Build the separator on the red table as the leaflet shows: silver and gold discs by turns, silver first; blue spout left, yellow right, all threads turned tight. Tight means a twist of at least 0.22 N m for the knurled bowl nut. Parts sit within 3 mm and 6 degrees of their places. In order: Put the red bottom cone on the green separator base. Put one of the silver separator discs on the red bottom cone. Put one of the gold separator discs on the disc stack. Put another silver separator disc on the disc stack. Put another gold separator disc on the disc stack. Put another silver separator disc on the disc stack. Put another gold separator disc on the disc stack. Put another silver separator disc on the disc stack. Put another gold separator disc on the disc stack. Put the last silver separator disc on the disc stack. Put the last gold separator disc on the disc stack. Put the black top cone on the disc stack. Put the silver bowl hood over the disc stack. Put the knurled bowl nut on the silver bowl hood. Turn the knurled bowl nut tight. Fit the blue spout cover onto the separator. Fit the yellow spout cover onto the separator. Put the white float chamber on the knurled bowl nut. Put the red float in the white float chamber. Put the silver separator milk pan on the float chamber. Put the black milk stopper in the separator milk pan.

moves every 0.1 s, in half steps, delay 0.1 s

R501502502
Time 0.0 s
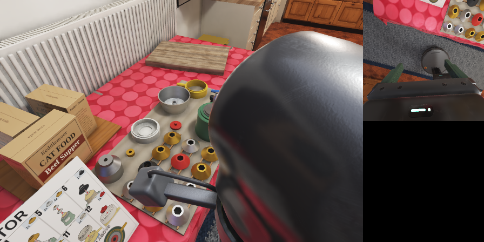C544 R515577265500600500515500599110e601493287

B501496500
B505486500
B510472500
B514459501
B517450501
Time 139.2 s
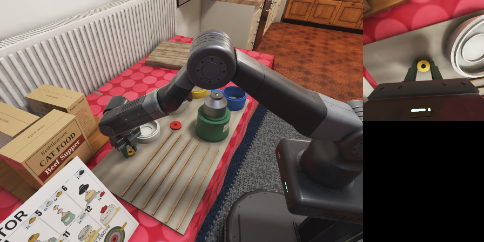C544 R447669378500600500561500579033e517555353

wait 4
R503484500500498500500
R510466502500492500500
R532446511500480500500
R556434522500468500500
R574428528500460500500
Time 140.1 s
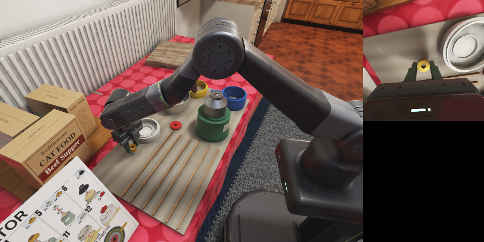C544 R452661379500600500553500585032e520549354

R583430530500454500500
R586434534500450500500
R589438534499448498500
R590440533500446497500
R590442533502446499500
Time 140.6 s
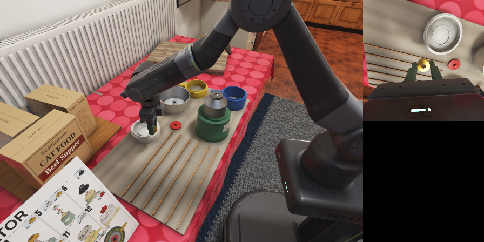C544 R474643388500600500510500600032e536526358

R592442534502444499500
R593444536500444500500
R593446536499444498500
R593446536500444497500
R594448534502446499500
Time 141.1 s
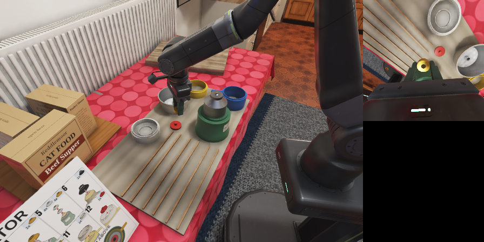C544 R499627398500600500458500591032e556510361

R596450536500448500500
R597454538500450500500
R597458538502452499500
R590468533502460499500
R577480528502468499500
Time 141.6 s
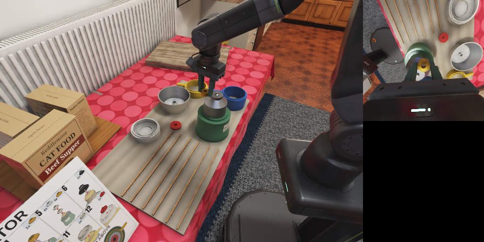C544 R525614408499600500422499562032e577499361

R551498518500478497500
R526510510500488497500
R510512502500494500500
hold
hold
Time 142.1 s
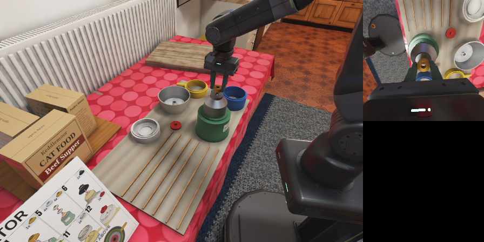C544 R534614412500600500413500550033e584497361

hold
hold
R502502499
R500502497
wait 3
R502510499
R500518497
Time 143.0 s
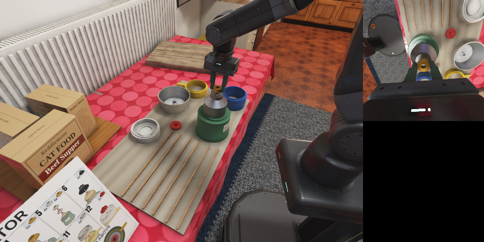C544 R534614412500600500413500550033e584497361

R499518498
R502512499
R502508499
hold
hold
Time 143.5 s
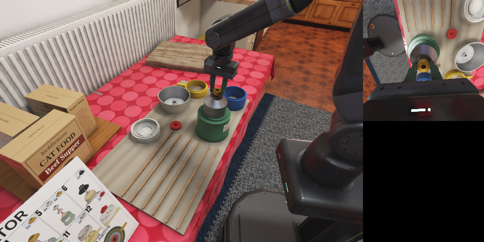C544 R534617411500600500413500550032e582498363

R500506500502516499500
R501506502502536499500
R501506502500566500500
R501506502500592500500
R503506500500602500500
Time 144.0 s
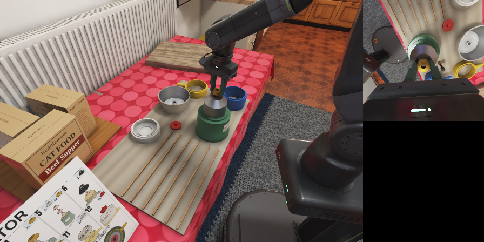C544 R534617411500600500437500577032e582498363

R503506500500606500500
R502506499500606500500
R502504499500606500500
R502504499500606500500
R502504499500608500500
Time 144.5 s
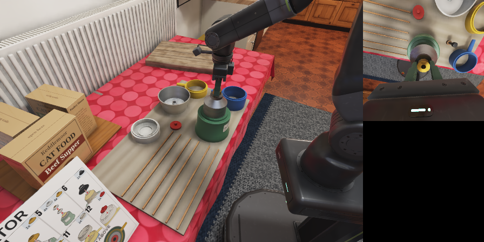C544 R534617412500600500529500596032e582498363

R502504499500608500500
R503504497500606500500
R502504496500606500500
R500504497500606500500
R500504497500606500500
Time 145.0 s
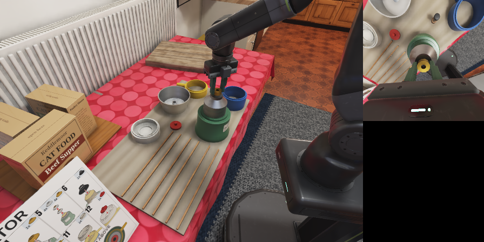C544 R534617412500600500596500528032e582498363

R500504497500606500500
R500504497500606500500
R500504497500606500500
R499504496500606500500
R497504497500606500500
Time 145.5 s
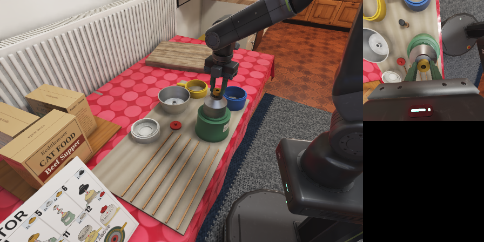C544 R534617412500600500576500435032e582498363

R497504497500606500500
R497504497500606500500
R497504497500606500500
R499504498501598502500
R497504500501562502500
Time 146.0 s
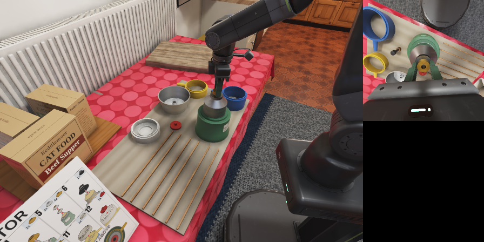C544 R534617412500600500489500401032e582498363

R497502500500524500500
hold
hold
R500502500
hold
hold
hold
R502502499
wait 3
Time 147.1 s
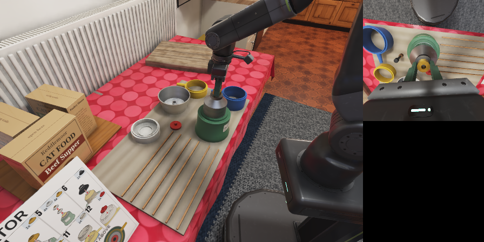C544 R534617412500600500470500404032e582498363

R502502499500500500512
hold
hold
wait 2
R500502500500490500500
R497504500501474502500
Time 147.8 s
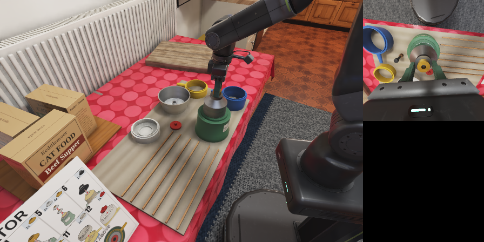C544 R534618412500600500471500404044e582498363

R499504498501448502500
R500502497500418500500
R502500499500398500500
R502502499500394500500
R502502499500394500500
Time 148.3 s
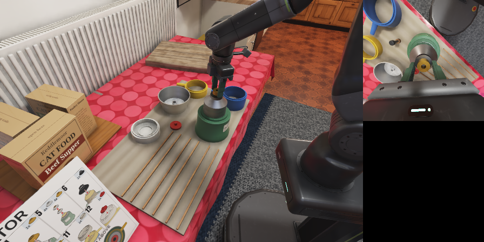C544 R534618412500600500538500407044e582498363

R500502497500394500500
R502500499500394500500
R502500499500392500500
R500502500500392500500
R502502499500394500500
